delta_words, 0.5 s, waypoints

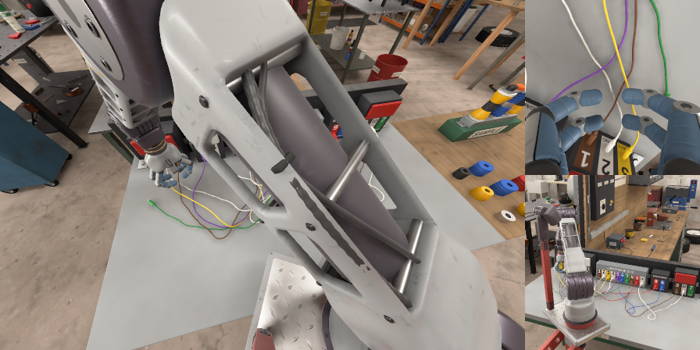R -295 508 342, 0 100 0, -70 0 -72, 22, tips 18 -19 131, 18 19 131, -18 19 131, -18 -20 131. Base. Head 16 55. Camera 594, 0 82 57, 100 0 0

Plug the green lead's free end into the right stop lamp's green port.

R left 122 down 11 near 45 ccw 10 tipleft 1t500500500i500499500m500501500r500501500 B500500500
